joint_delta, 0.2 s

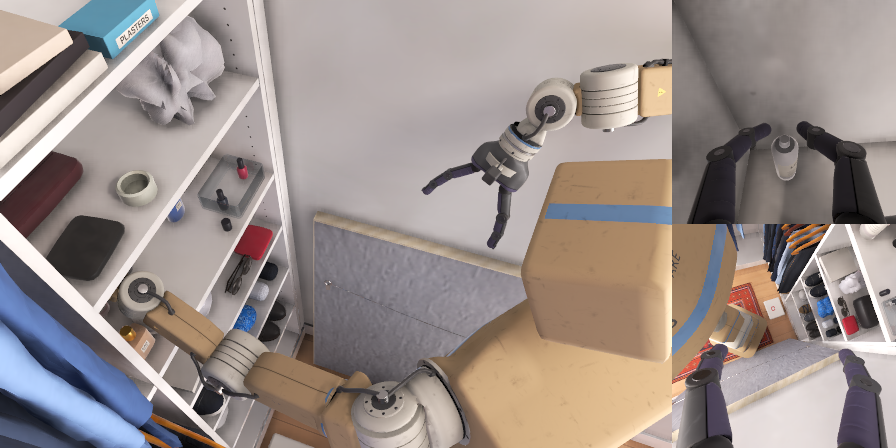R joints 152 19 -108 109 -34 48 -172, 280 -11 1393, 2 43 -90, 92 36 19, 126, tips 0 -74 146, 0 74 147. L joints 56 32 17 57 10 -52 88, 598 738 1289, 67 63 -40, 68 -73 0, 29, tips 0 23 146, 0 -23 146. Torso joints 681. Camera -61 409 2033, 53 -26 -81, -44 -90 0

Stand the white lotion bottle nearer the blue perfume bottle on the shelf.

L498499500504501498500501t500500500i500500500
